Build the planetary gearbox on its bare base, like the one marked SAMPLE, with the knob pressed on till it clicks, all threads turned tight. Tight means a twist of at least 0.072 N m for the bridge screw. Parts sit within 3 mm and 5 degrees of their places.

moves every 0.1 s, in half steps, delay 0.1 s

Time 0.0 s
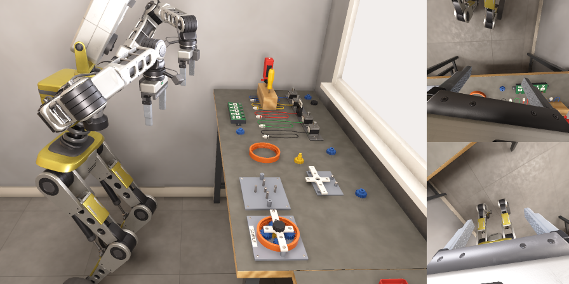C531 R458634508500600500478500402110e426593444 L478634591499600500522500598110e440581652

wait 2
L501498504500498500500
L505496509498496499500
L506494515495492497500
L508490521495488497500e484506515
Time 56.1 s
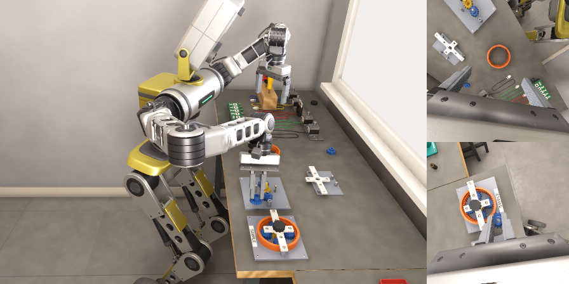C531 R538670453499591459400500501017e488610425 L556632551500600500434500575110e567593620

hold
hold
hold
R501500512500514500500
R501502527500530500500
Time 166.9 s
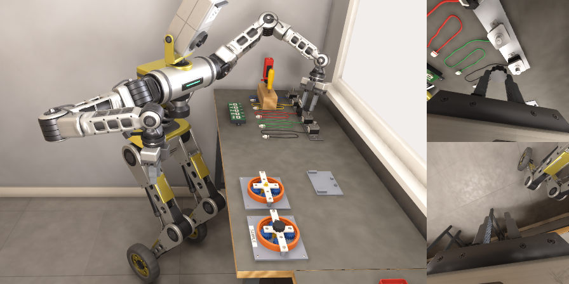C531 R456671472500600500517500599030e386630482 L611671606481597482570500429034e565589651

B499500438
R498500501 B498500432
B498500427
B499500424
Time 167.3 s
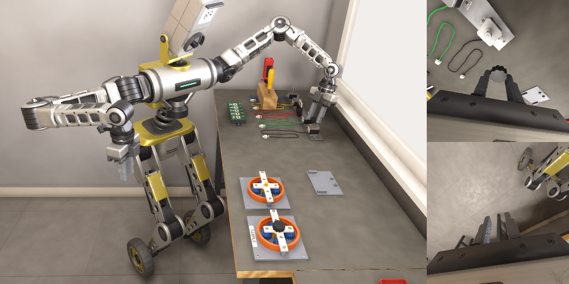C531 R432671477500600500537500593030e365630501 L611671576478597486554500416034e575589629

L499500498 B499500423
B498500423
B498500424
B499501426
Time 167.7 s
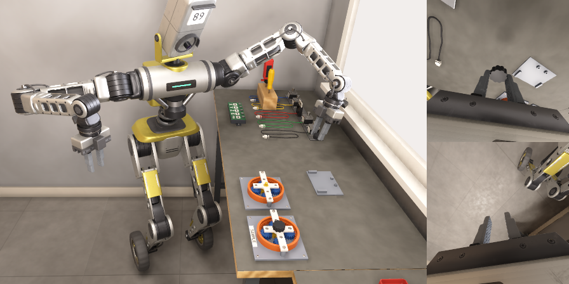C531 R406671488500600500558500582030e347630527 L603671541475597492532500405034e581589601

B499501430
L502500499498500501500 B499500435
B499500441
L501500502 B499500449
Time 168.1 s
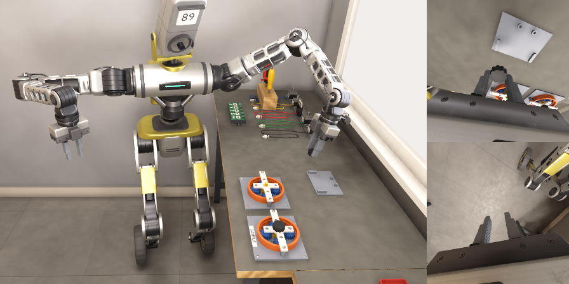C531 R386671502500600500573500568030e336630552 L591671513474597497512500401034e581589577

B499500458
L501500502 B499500467
B499500476
R501500498 B500500486
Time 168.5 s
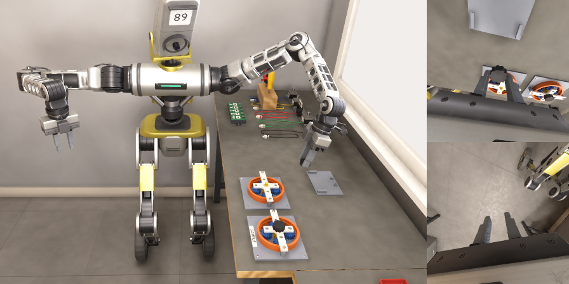C531 R377671511500600500580500560030e333630567 L582671501474597499502500400034e580589565

L502500501
L502500501
hold
hold
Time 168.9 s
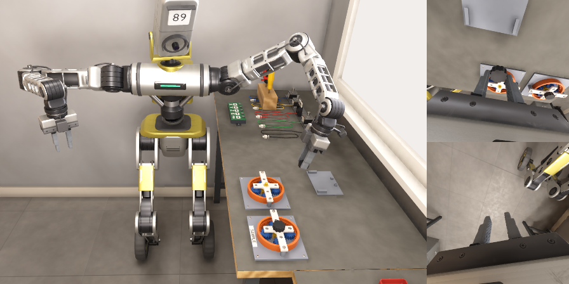C531 R377671511500600500581500559030e333630567 L581671500474597500501500400034e579589565

hold
L484502496500510500500
L464504492500524500500
L444508487500536500500
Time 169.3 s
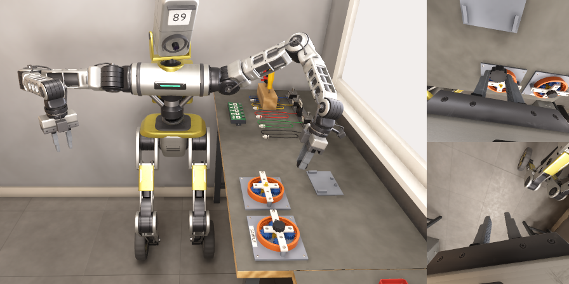C531 R377671511500600500581500559030e333630567 L577671499474597502492500400034e579589563

L429510483500546500500
L420514481500552500500
L417520480500554500500
L426526482500550500500
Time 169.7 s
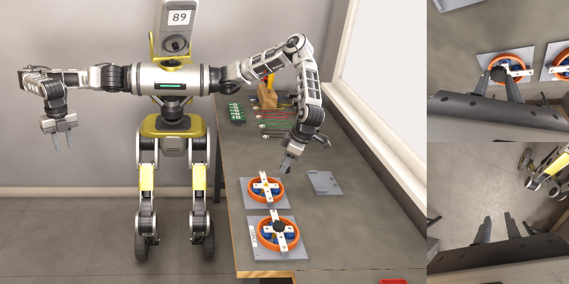C531 R377671511500600500581500559030e333630567 L560675495477597512455500411034e574588553

L439532484498542501500e485514454
L462532490498526501500e501524473
L484526496e506522486
L496514499
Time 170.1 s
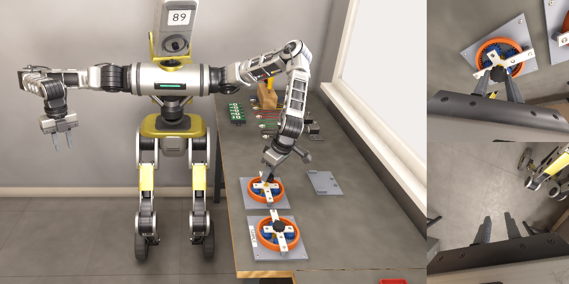C531 R377671511500600500581500559030e333630567 L551681493480597516437500422034e573592546

L500504500500500500500
hold
hold
L500502500
L502506499
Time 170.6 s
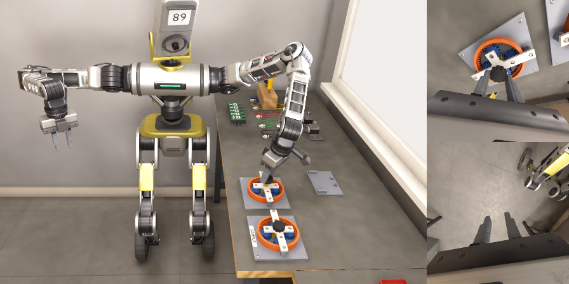C531 R377671511500600500581500559030e333630567 L551682493480597516437500422034e573593545

L502508501
L501508502
L500510500
L500510500
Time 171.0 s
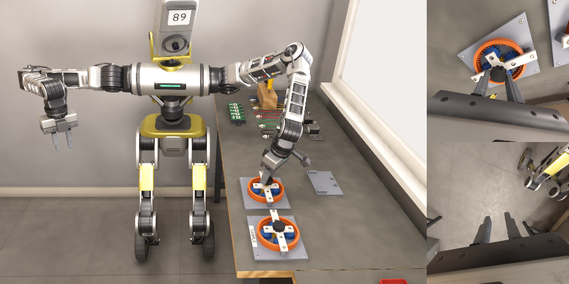C531 R377671511500600500581500559030e333630567 L551684493480597516437500422034e573593545

L500512500
L500516500
L500518500
L500520500
L500522500
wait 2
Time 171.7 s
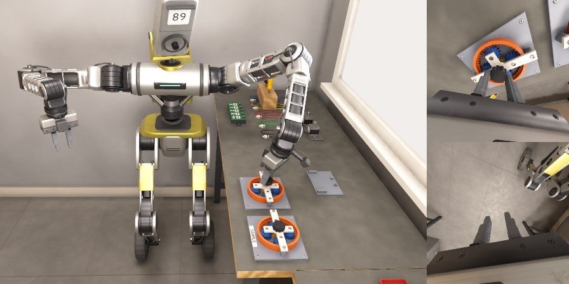C531 R377671512500600500581500559030e333630567 L551684493480597516437500422034e573593544

L500512500
L500504500
L500494500
L500488500
L500488500
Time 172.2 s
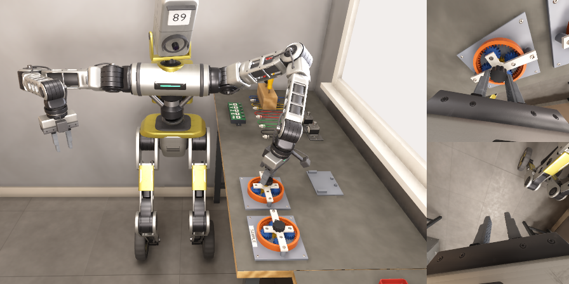C531 R377671511500600500581500559030e333630567 L551683493480597516437500422034e573593545

hold
hold
hold
L500502500
L500506500
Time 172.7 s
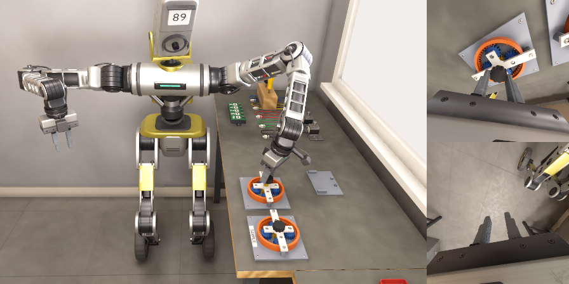C531 R377671511500600500581500559030e333630567 L551682493480597516437500422034e573592545

L500508500
L500510500
L500510500
L500510500
